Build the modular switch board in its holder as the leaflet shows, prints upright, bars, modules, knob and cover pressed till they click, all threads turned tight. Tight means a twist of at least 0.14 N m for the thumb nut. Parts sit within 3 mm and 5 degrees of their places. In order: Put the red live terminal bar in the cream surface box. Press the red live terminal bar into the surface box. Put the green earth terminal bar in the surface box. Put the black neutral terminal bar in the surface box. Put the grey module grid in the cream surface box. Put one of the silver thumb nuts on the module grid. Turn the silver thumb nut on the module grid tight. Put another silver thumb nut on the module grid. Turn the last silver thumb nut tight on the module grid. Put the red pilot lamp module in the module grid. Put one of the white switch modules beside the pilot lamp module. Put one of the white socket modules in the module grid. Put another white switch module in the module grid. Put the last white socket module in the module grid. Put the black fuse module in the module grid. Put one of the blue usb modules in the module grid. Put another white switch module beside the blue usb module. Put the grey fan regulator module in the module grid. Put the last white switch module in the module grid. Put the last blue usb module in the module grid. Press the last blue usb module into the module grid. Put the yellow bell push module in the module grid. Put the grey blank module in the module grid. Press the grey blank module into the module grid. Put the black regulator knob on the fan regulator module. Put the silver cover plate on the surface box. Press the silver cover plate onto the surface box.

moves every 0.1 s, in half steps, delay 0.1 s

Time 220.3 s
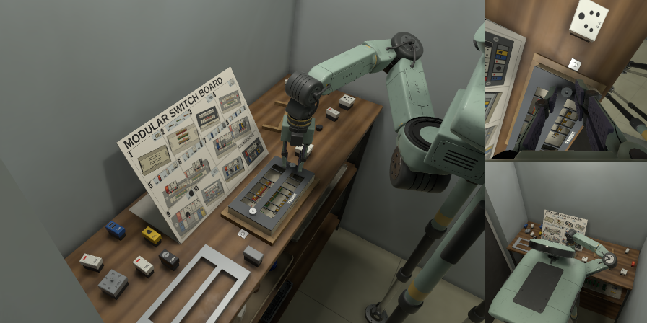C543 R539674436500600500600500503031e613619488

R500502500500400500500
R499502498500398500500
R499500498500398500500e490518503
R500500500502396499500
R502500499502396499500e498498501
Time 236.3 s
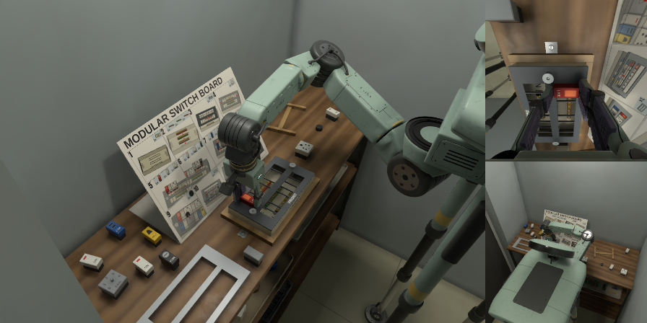C543 R507673401510598514418500557044e554612465

R500502500500500500507
R500496500
R500490500
R496482498
R492472494
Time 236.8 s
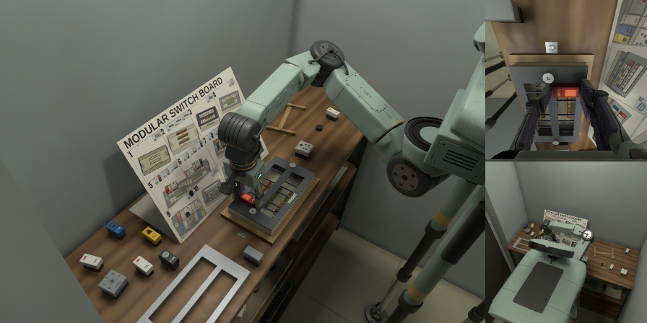C543 R507672401510598514418500557051e555612465

R475472471498500501500
R454478447495500504504
R440490433495500504500
R432496427495500504500
R429500429495500504500
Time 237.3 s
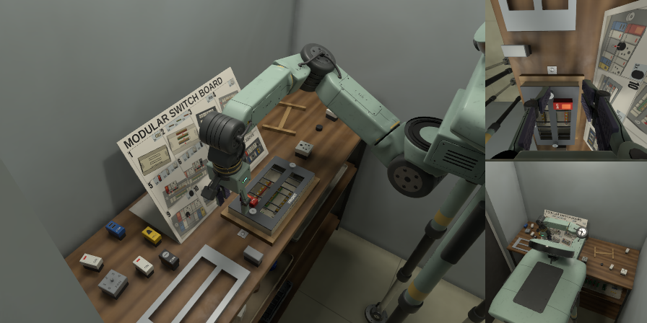C543 R494666388508599511418500557055e544610453

R423502432494500505500
R417502440494500505500
R412502447494500505500
R410502451492500507500
R407502453494500508500
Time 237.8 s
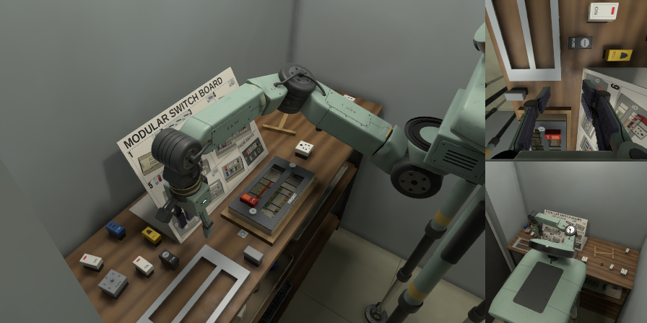C543 R474667373506600506418501557055e532614437

R407500456495500507500
R408502458495498507500
R411504458494498505500
R422510464495500507500
R448520476
